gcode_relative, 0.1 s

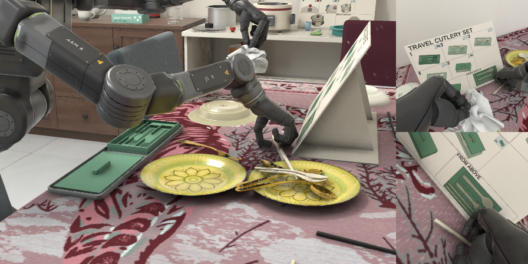R 628 -94 746, 0 0 -100, 100 4 0, 7, tips 18 31 106, 18 63 108, 6 43 74, -10 40 66, -22 39 60. L 579 154 954, -13 -41 -90, -95 31 0, 0, tips 15 -40 125, 24 -50 126, 3 -47 125, -10 -43 56, -22 -42 51. Base. Camera 479 -1302 1197, -3 95 -32, 100 3 -1

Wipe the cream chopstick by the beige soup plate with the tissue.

T1 G91 G1 X0.0 Y0.0 Z0.0 A0.0 B0.0 C0.0 S0.0
